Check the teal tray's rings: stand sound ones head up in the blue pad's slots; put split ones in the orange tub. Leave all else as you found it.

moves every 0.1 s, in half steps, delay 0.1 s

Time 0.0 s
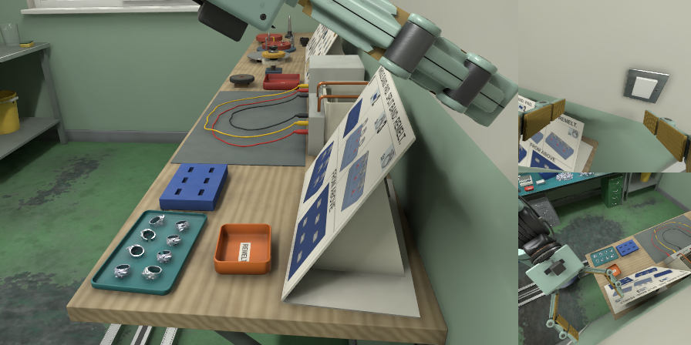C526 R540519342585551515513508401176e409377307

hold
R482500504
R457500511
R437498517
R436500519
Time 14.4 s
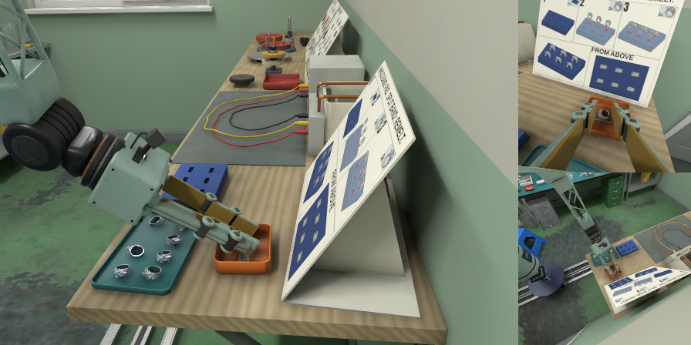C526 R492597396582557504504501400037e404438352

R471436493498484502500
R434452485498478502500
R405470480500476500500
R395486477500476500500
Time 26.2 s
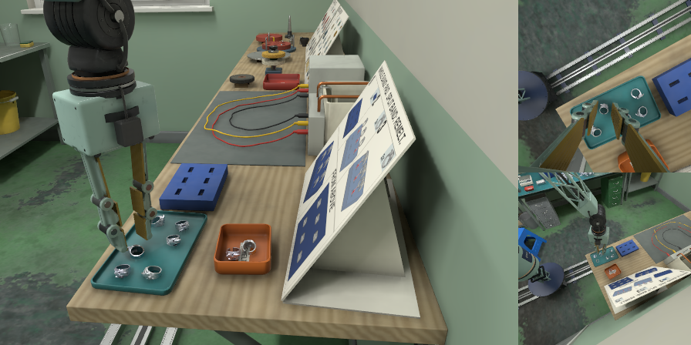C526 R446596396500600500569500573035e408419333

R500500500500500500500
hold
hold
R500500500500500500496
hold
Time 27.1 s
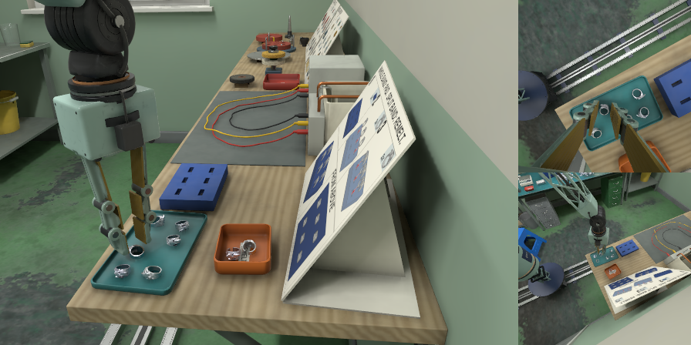C526 R446599396500600500569500573031e409421334

R500518500
R500512500
R502506500
hold
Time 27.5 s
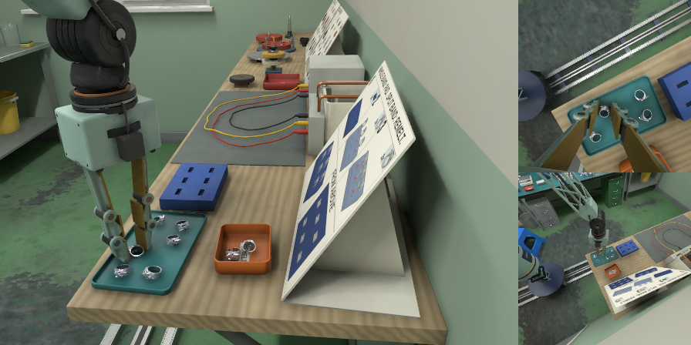C526 R446602396500600500568500573031e410422335

R500502500
hold
hold
R500502500500502500490
hold
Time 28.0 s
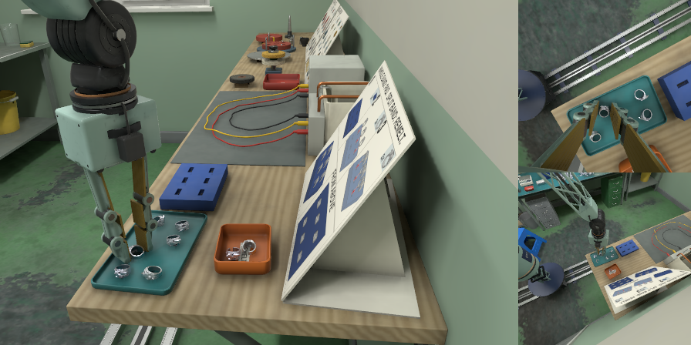C526 R446602396500600500568500573031e410422335

R500502500500500500500
hold
hold
hold
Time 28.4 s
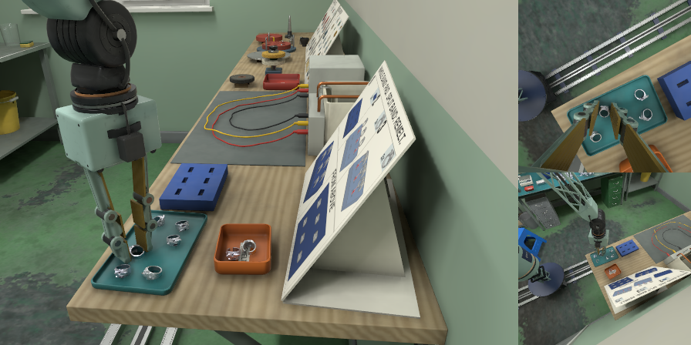C526 R446602396500600500568500573024e410422335

hold
hold
R500500500500500500496
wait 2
R500490500
R500478500
R500462500
R500458502500494500500
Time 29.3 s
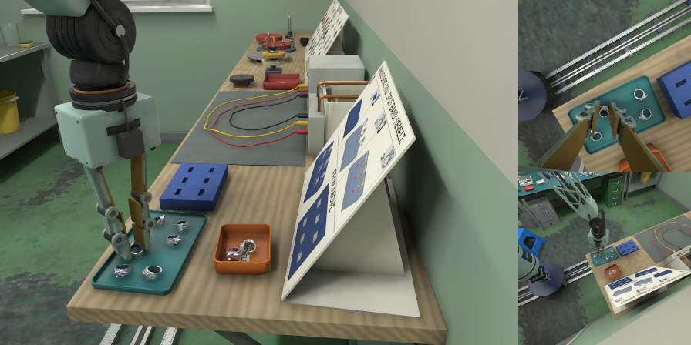C526 R446599396500600500568500573023e408420333

R500472500500466500500
R500492500500438500500
R500500500498424500500
R500500500498420500500
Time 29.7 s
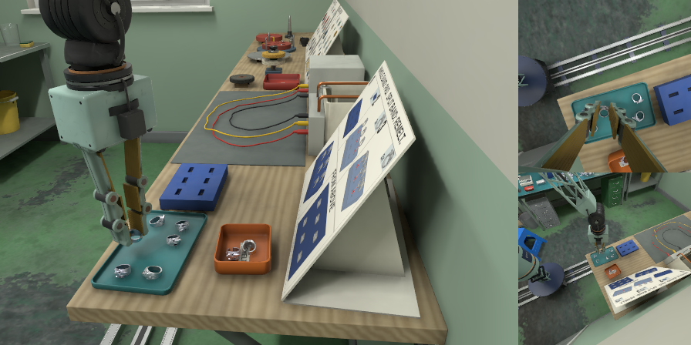C526 R446594396500600501542499591023e407418332

R500500500500422500500
R500502500500422502500
R500500500500422500500
R500500500500420500500
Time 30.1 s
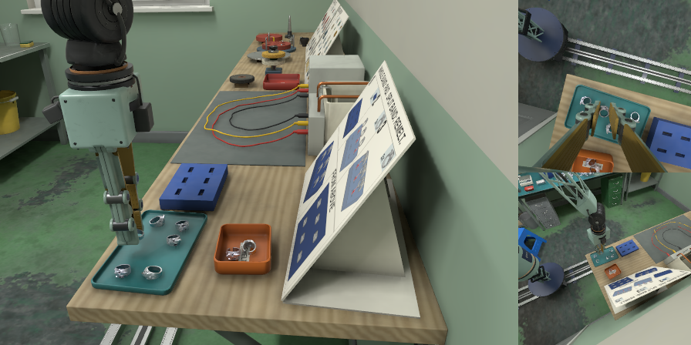C526 R446594396500600500492500600023e408418332

R498500500500418500500
R500500500500418500500
R500500500500416500500
R500498500500416500500
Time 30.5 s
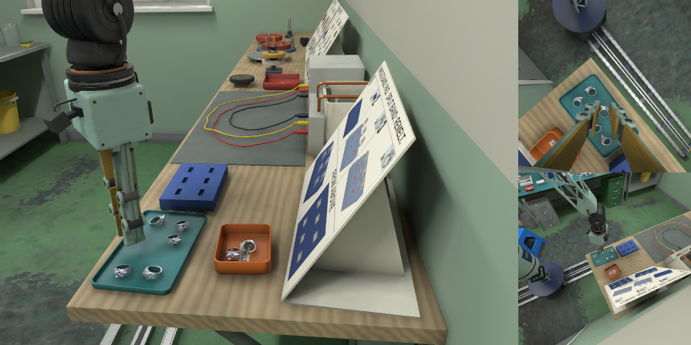C526 R446594396500600500436500577023e408418332

R500500500500418500500
R500500500500418500500
R500500500500418500500
R500500500500416500500
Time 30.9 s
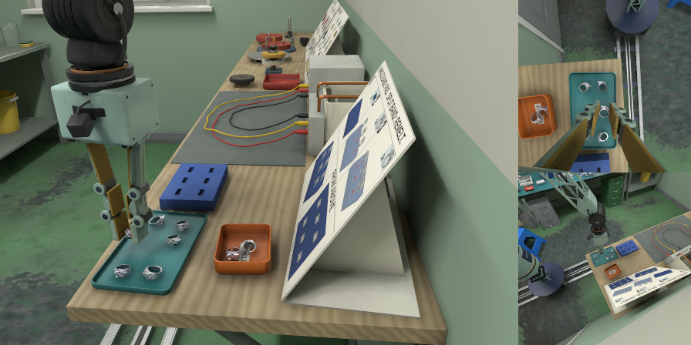C526 R446594396500600500403500525023e408418332

R500500500500416500500
R500500500500418500500
R500494502500428496500
R503478510497454488500
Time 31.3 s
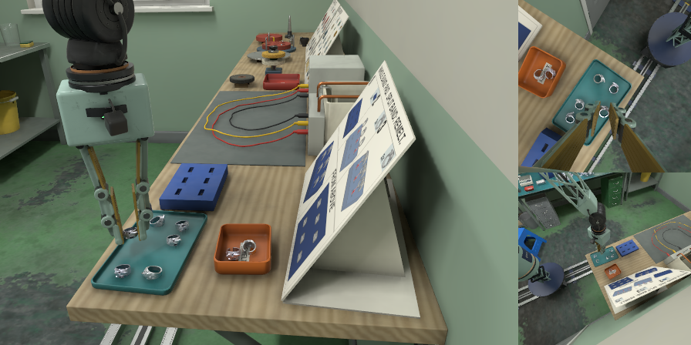C526 R446594396500600500407500463023e408418332

R508466519496476478500
R514464537493482471500
R517474550492482467500
R519482560490482465500
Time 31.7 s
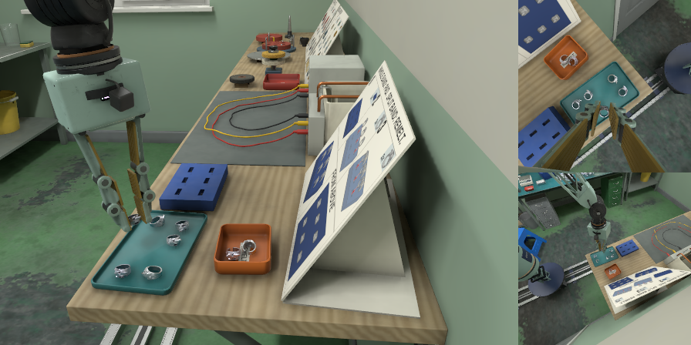C526 R448587402514599498422510439023e399416334

R519488562490482463500
R521494564490482463500
R521496564490480463500
R521498564490480463500
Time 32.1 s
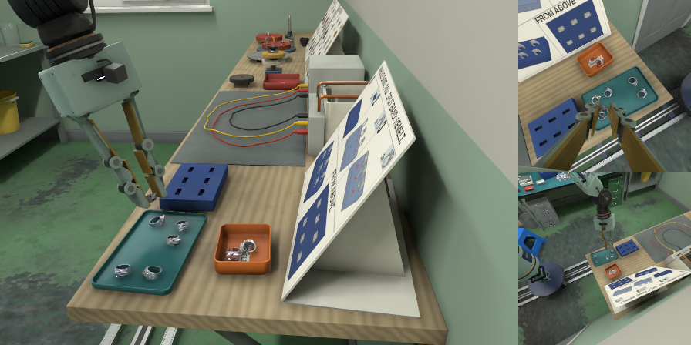C526 R452585414537593493435521427023e390423345

R521498564490482463500
R521500564488484463500
R521500564486484463500
R521500564486482463500
